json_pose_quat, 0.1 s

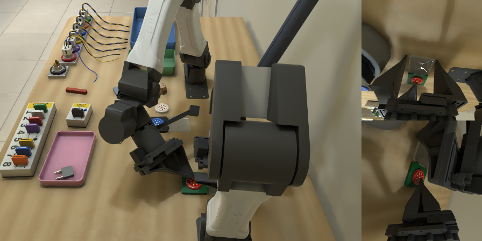R 103 107 31, -51 55 -65, -44 49 76, 0. L 11 119 13, 10 0 -99, 6 100 1, 68. Camera 153 561 600, -4 -74 -67, -100 4 2
{"right": {"position": [0.103, 0.107, 0.031], "rotation": [0.154, 0.328, -0.848, -0.386], "gripper": 0.000}, "left": {"position": [0.011, 0.119, 0.013], "rotation": [0.052, 0.029, 0.998, 0.003], "gripper": 0.068}}

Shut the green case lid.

{"right": {"position": [0.102, 0.107, 0.029], "rotation": [0.152, 0.330, -0.848, -0.386]}, "left": {"position": [0.011, 0.118, 0.013], "rotation": [0.051, 0.029, 0.998, 0.002], "gripper": 0.065}}
